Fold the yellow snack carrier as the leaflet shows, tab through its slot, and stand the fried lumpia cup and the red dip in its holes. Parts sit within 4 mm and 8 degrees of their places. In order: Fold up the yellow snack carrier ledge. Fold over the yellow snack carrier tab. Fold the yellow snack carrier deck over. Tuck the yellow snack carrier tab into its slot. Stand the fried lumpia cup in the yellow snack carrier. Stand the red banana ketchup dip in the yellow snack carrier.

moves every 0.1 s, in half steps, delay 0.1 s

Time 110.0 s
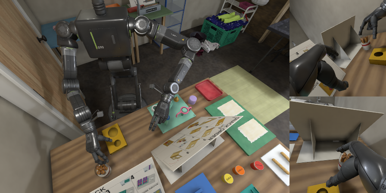C554 R445669290550585482497481402094t515491624i523598627m507603625r490540566l478539560e374651384 L504666325464583457520552583082t515503623i521405626m504406625r490462559l479463554e566619430

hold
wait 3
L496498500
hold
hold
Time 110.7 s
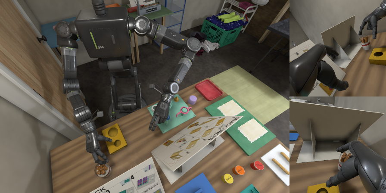C554 R445669290550585482497481402094t515491624i523598627m507603625r490540566l478539560e374651384 L504666325464583457521552583082t515503623i521405626m504406625r490462559l479463554e566620430

hold
R484480491500506500500
R469464479500510500500
R452466464500512498500
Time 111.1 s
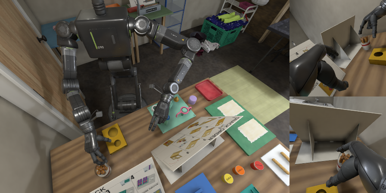C554 R444668289550585482496481402094t515491624i523598627m507603625r490540566l478539560e374650384 L504666325464583457521552583082t515503623i521405626m504406625r490462559l479463554e566620430

R440484455500512500500
R432500451500512500500
R436514453500512500500
R455524468
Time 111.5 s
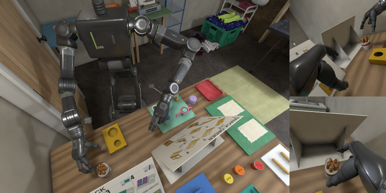C554 R431665279548585477486481403094t515491624i523598627m507603625r490540566l478539560e371647380 L504666324464583457521552583082t515503623i521405626m504406625r490462559l479463554e566620430

R475522483
R490514496
hold
R498500502
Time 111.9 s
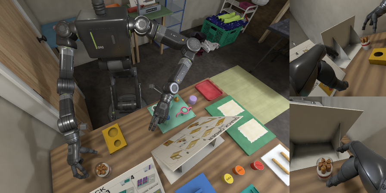C554 R426669275548585476485481403094t515491624i523598627m507603625r490540566l478539560e370646380 L504666324464583457521552583082t515503623i521405626m504406625r490462559l479463554e566620430

hold
R500500502t500504501m500497500
R510512502t500506501i500502499m500495500
R520530499m500495500
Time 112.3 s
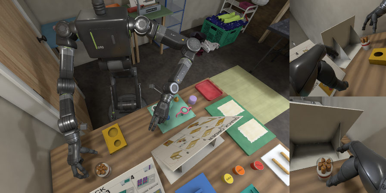C554 R426669275548585476484481403093t515492624i523598627m507602625r490540566l478539560e370646380 L504666325464583457521552583082t515503623i521405626m504406625r490462559l479463554e566620430

R528544493t500503500m500495500
R530550489t500502499m500495500
R528548489t500502499i501504498m500495500
R524542489t500503500i501508498m500495500
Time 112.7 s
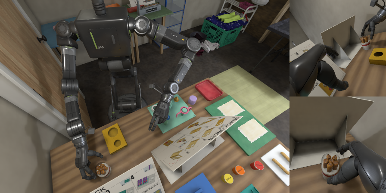C554 R433680273548585476485481403081t515499625i523595627m506594625r490540566l478539560e377646379 L504666324464583457521552583082t515503623i521405626m504406625r490462559l479463554e566620430

R516530491t500505500m500495500
R510520496t500506500m500495500
R504510500m500495500
Rt500505500i500501500m500495500
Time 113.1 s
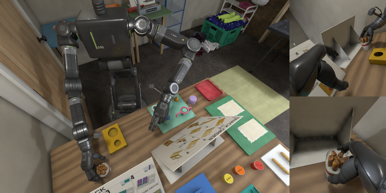C554 R436686271548585476485481403076t515504624i524603625m506588625r490540566l478539560e383644378 L504666324464583457521552583082t515503623i521405626m504406625r490462559l479463554e566620430

Rt500505500m500495500
Rm500501500
Rt500501500m500499500
Rt500507500i500498500m500496499r500500499l501500499
Rt500512499i499495501m500493499r500500497l501500497
Rt500514499i500495501m500492499
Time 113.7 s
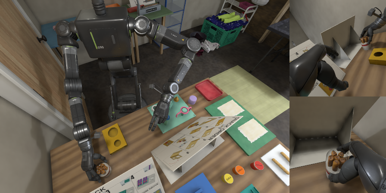C554 R436686271548585476484481403069t515508624i524600626m506585625r490540565l479539559e383644378 L504666325464583457521552583082t515503623i521405626m504406625r490462559l479463554e566620430

Rt500515499m500492499r500500497l501500497
Ri500499500r500500497
R498496502t501516499l500500498
R498490502r500500497l500500498
R498480500
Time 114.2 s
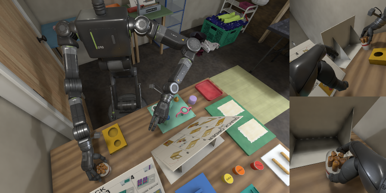C554 R437686271548585476484481403067t515508624i523597627m506584625r490540561l479540555e383644377 L504666325464583457521552583082t515503623i521405626m504406625r490462559l479463554e566620430

R498464500i500501500r500501497l500501498
R498448502e484494493
R498436502
R498432502t500513499m500491499r500501499l500501498
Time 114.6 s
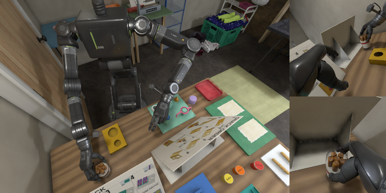C554 R436680271548585476484481403066t516510624i523597627m506585625r490541558l478540553e381643377 L504666324464583457521552583082t515503623i521405626m504406625r490462559l479463554e566620430

R498452500
hold
Ri500499500r500501499
hold
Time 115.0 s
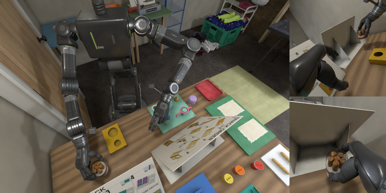C554 R436671271548585476484481403066t516511624i523598627m506585625r490541557l478541551e380642376 L504666325464583457521552583082t515503623i521405626m504406625r490462559l479463554e566620430

R498494508
R499484530498496500500t500513499i500497501m500489499r499501500
R500478554500494500500
R504480580500492500500
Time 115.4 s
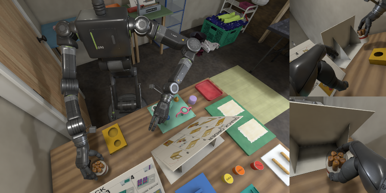C554 R437670273548585476485481403065t516511625i523597627m506586626r490542556l478541551e378644377 L504666324464583457521552583082t515503623i521405626m504406625r490462559l479463554e566620430

R504484596500492498500e450542542
R507492604500490498500e446538544
R507496606500490500500e454534548
R507502606502490500500e462536552
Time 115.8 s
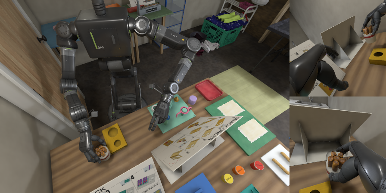C554 R438667291549584478491480402065t515510625i524596627m506585626r489543556l478541551e368652386 L504666325464583457521552583082t515503623i521405626m504406625r490462559l479463554e566620430

R507506606502490500500e466534552
R507514606502490500500 L498498502
R506516600
R503520574
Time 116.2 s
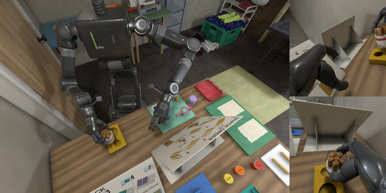C554 R440669313550584482497481402065t515510625i524596627m506585626r489543556l478541551e361660397 L504666325464583457521552583082t515503623i521405626m504406625r490462559l479463554e566620430

R502522546500498500500
R501514520
R498506506
hold
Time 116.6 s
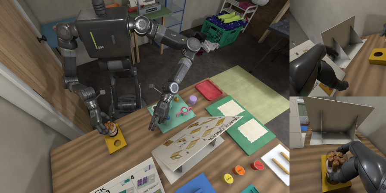C554 R441673324551584482498480402065t515510625i524596627m506585626r489543556l478541551e359664405 L504666325464583457521552583082t515503623i521405626m504406625r490462559l479463554e566620430

hold
R498510502
R496524502
R496530504
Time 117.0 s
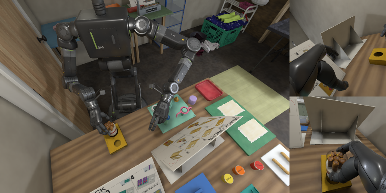C554 R441674324551584482498481402065t515510625i524596627m506585626r489543556l478541551e359664406 L504666325464583457521552583082t515503623i521405626m504406625r490462559l479463554e566620430

R498528502
R498526502
R498528502
R498524500
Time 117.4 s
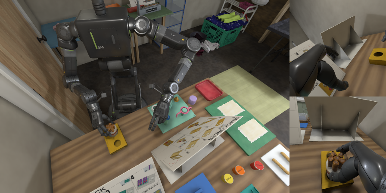C554 R441680325551584483498481402065t515510625i524596627m506585626r489543556l478541551e359665408 L504666325464583457521552583082t515503623i521405626m504406625r490462559l479463554e566620430

R498518500
R498512500
R498506502
R498502502
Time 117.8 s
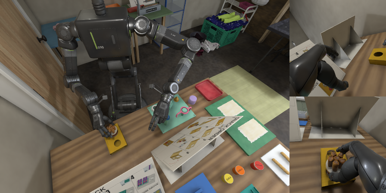C554 R440685324551584483498481402065t515510625i524596627m506585626r489543556l478541551e359666410 L504666325464583457521552583082t515503623i521405626m504406625r490462559l479463554e566620430

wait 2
Rt500507499i500499500m500495499
Rt499500500i500499500m500499500
Rt500499500i500501500m500501500
Rt500499500m500502500
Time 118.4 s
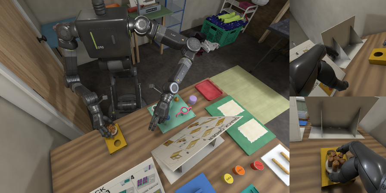C554 R440685324551584482498480402067t515509624i524596627m506585626r489543556l478541551e359666410 L504666325464583457521552583082t515503623i521405626m504406625r490462559l479463554e566620430

Rt500499500i500502499m500503500
R500502502t500498500m500503500
Rt500489500i500504499m500510500r500499502l500499503
R498500500t500487500i500509498m500510500r500498506
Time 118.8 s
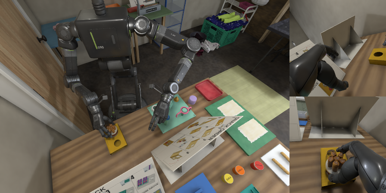C554 R440685325551584482498481402071t515506624i524596627m506588626r489543556l478541551e359666410 L504666325464583457521552583082t515503623i521405626m504406625r490462559l479463554e566620430

Rt500491499i500512496r500499505l501498506
Rt500498499l501500503
R496494502t500501500i500505498r500500502l500500503
R490486504r500500502l500500502
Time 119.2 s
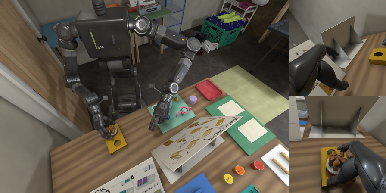C554 R441686325551584483498481402091t515495624i523604625m507598626r490541562l478540556e359666410 L504666325464583457521552583082t515503623i521405626m504406625r490462559l479463554e566620430

R482472507i500503499e480490495
R474458509i500502499r500500502l501500502
R462442512
R453424514l501500501
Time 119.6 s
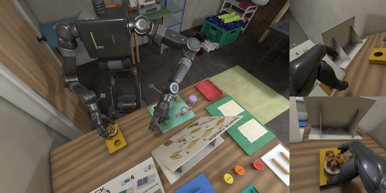C554 R437681326551584482498481402091t515496624i523606624m507598626r490541564l478540558e356665410 L504665325464583457521552583082t515503623i521405626m504406625r490462559l479463554e566620430

R455410514r500499501
R462406512
R476426509i500499501
R488460505i500498501
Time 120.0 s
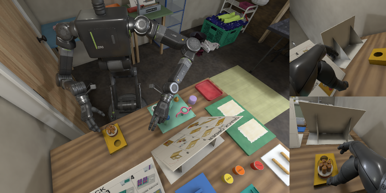C554 R429663329551584482498480402091t515496624i523606624m507598626r490540566l479540559e348660407 L504666325464583457521552583082t515503623i521405626m504406625r490462559l479463554e566620430

Ri500496501
Ri500496501
Ri500496500
Ri500496500
Ri500496500
hold
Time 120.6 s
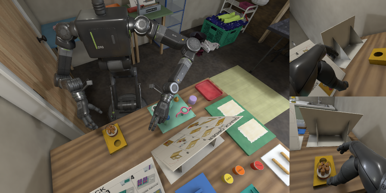C554 R428659329551584482498481402087t515496624i523598625m507598626r490540566l479540559e347659405 L504666325464583457521552583082t515503623i521405626m504406625r490462559l479463554e566620430

hold
R488498509498502500500 L498470502
R479498517494504498500 L500440502
R473496525492504498500e471502531 L504416506
R469494527490506498500e468500535 L506408510500500500500
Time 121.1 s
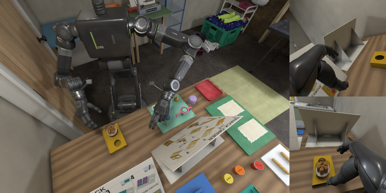C554 R425659331551584479497478402087t515496624i523597625m507598626r490540566l479540559e346660408 L504658325464583457521552583082t515503623i521405626m504406625r490462559l479463554e567616430

R467494529490506498500e470502539 L515404511
R467496529490506498500 L519404513
R467496529492504500500 L527406519
R469494527494504500500 L531412521
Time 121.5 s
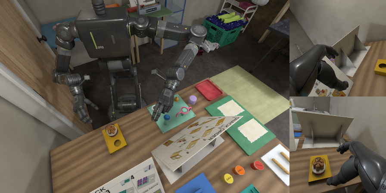C554 R419658337550581471492471405087t515496624i523597625m507598626r490540566l479540559e339660416 L508638327464583457520552583082t515503623i521405626m504406625r490462559l479463554e570602433

R475496521 L527434519
R483498513 L519456513
R490498504 L510480506
hold
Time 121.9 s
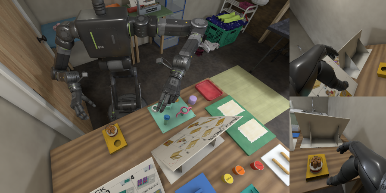C554 R414657341550581469491469405087t515496624i523597625m507598626r490540566l479540559e335659422 L513626331464583457520552583082t515503623i521405626m504406625r490462559l479463554e572596440

hold
hold
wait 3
L498500498
hold
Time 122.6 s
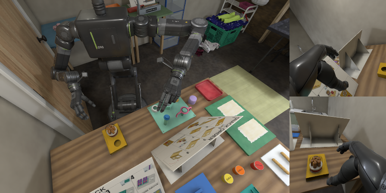C554 R414657341550581469491469405087t515496624i523597625m507598626r490540566l479540559e334659422 L514626331464583457520552583082t515503623i521405626m504406625r490462559l479463554e572596440

hold
hold
B500502498
B499509493
R500500500 B498519486
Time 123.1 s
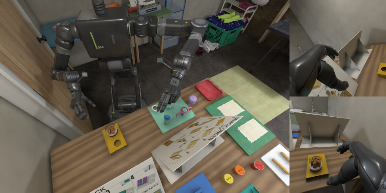C554 R414657341550581469491469405087t515496624i523597625m507598626r490540566l479540559e334659422 L513626330464583457521552583082t515503623i521405626m504406625r490462559l479463554e572596440

B498529478
B498539471
B497546465
B497553460
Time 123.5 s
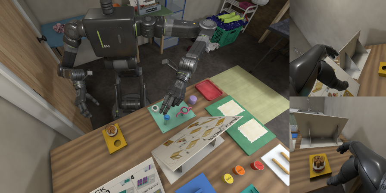C554 R420657344548581465484469406087t515496624i523597625m507598626r490540566l479540559e345659430 L518626327461583460527552581082t515503623i521405626m504406625r490462559l479463554e583596433

B497556457
B497559455
B497560454
B497561454
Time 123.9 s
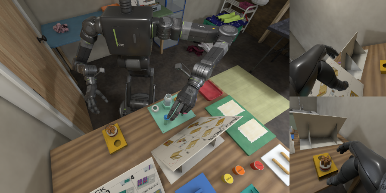C554 R431657350542581460472469409087t515496624i523597625m507598626r490540566l479540559e366659444 L526626319456583465537552577082t515503623i521405626m504406625r490462559l479463554e603596417

B497558456
B497553459
B497547464
B498540469
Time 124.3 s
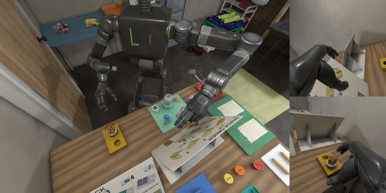C554 R443657353537581454461469413087t515496624i523597625m507598626r490540566l479540559e391659455 L534626311452583471546552572082t515503623i521405626m504406625r490462559l479463554e622596397

B498532476
B498522483
B499511491
hold
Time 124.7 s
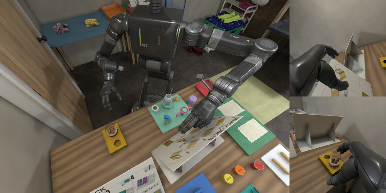C554 R449657354534581452455469416087t515496624i523597625m507598626r490540566l479540559e406659460 L537626306450583474551552569082t515503623i521405626m504406625r490462559l479463554e632596385

hold
hold
hold
hold
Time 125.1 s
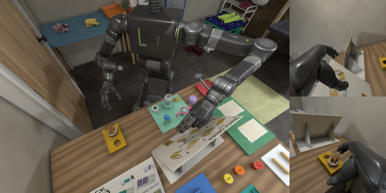C554 R448657354534581452455469416087t515496624i523597625m507598626r490540566l479540559e406659461 L535625306450583474551552568082t515503623i521405626m504406625r490462559l479463554e632596384

hold
hold
hold
hold
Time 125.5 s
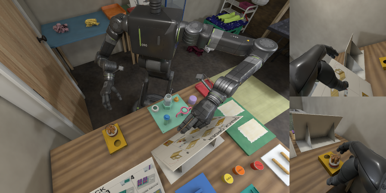C554 R449657354534581452455469416087t515496624i523597625m507598626r490540566l479540559e407659460 L536626306450583474551552569082t515503623i521405626m504406625r490462559l479463554e633596384

hold
Lt500502501i499497500m499512499r500500501
Lt500506501i497493500m500539481r500500502l500500501
Lt500507501i495491499m501545463r500500503l500499503
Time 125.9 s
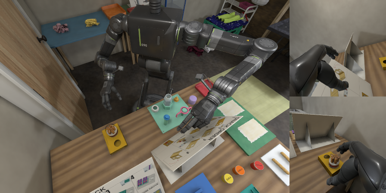C554 R449657354534581452455469416087t515496624i523597625m507598626r490540566l479540559e407659460 L536626306450583474551552569080t515504624i520403626m504415624r490462559l479463554e633596384

Lt500506499i496494498m502530457r500498506l501500503
Lt500504499m501512474l500499504
hold
Lm501502494l500499502
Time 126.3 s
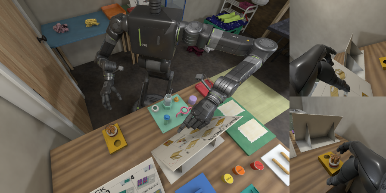C554 R449657354534581452455469416087t515496624i523597625m507598626r490540566l479540559e407659460 L536626306450583474551552568071t515512623i516395624m506456580r491461565l479462558e633596384

hold
hold
Lm500500499
Lt500499500i500504501
L518496491503492501500t500493502i500512502
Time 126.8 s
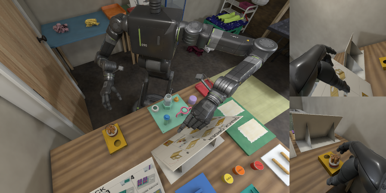C554 R449657354534581452455469416087t515496624i523597625m507598626r490540566l479540559e407659460 L536626306450583474551552568071t515513623i515395624m507457575r490460565l479461560e633596384

L544492477506484504500t500488501i500515501
L570484466510474506500t500485501i500507501
L585478464511468510500i500505500
L593476467511466510500t500497500i500507500m500500499
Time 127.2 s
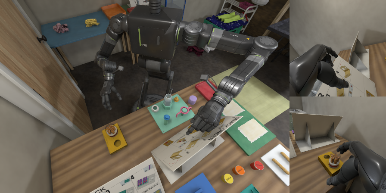C554 R448657354534581452455469416087t515496624i523597625m507598626r490540566l479540559e407659460 L545624301451583472542550576052t515500625i516409625m506457574r490460565l479461560e634595387

L595474468513466509500t500502500i500499500m500499500
L596476470513466509500t500499500i500499500
L596478470513466509500
L596486470513466509500
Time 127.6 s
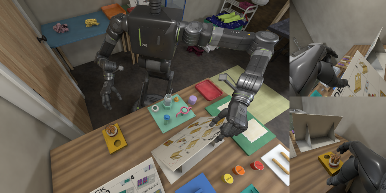C554 R449657354534581452455469416087t515496624i523597625m507598626r490540566l479540559e407659460 L565619294452582468518545588049t515497625i515410626m506456574r490460565l479461560e638592395

L597492467513464509500m500501500
L595504468512464507500
L595514468511464508500
L592528470513466509500
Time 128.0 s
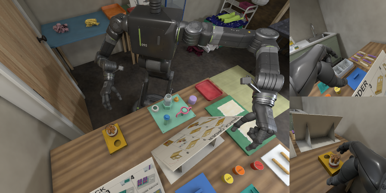C554 R449657354534581452455469416087t515496624i523597625m507598626r490540566l479540559e407659460 L586618287455582464492536593046t515496625i516411626m506457574r490460565l479461560e639591398

L588540471513466509500
L585550475512464507500
L581556479512464507500
L578562483513466509500
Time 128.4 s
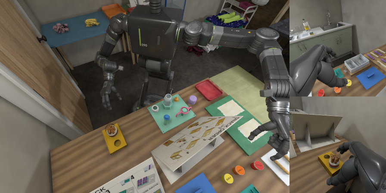C554 R449657354534581452455469416087t515496624i523597625m507598626r490540566l479540559e407659460 L606626281459582461466526590046t515495625i516411626m506457574r490460565l479461560e639591398

L574568489513466509500
L570572493511464510500
L567576497512464507500
L564578500512466507500
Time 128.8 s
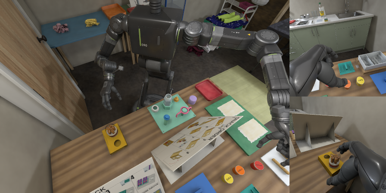C554 R449657354534581452455469416087t515496624i523597625m507598626r490540566l479540559e407659460 L622641278463583459443514581046t515495625i516411626m506457574r490460565l479461560e638593395

L561580502512470507500
L559586507507478505500
L553588510503490501500
L548588513
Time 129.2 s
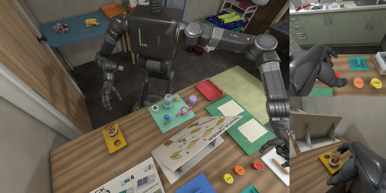C554 R449657354534581452455469416087t515496624i523597625m507598626r490540566l479540559e407659460 L636659279467584458427505568046t515495625i516411626m506457574r490460565l479461560e636596391

L544588514
L533576513e486520476
L517554507
L504526500
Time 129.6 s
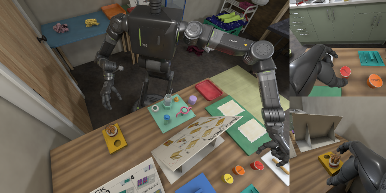C554 R449657354534581452455469416087t515496624i523597625m507598626r490540566l479540559e407659460 L645676281467585458426505567046t515495625i516411626m506457574r490460565l479461560e633601386

hold
hold
hold
hold
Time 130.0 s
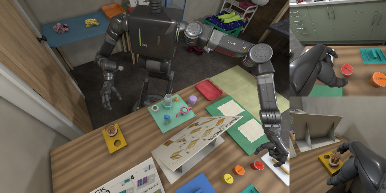C554 R448657354534581452455469416087t515496624i523597625m507598626r490540566l479540559e407659460 L647681281467585458426505567046t515495625i516411626m506457574r490460565l479461560e632602384

L494508496
L489520490t500496500i500504500
L486530485
L485530483t499496500i499504500
L485528483t500496500i500504500
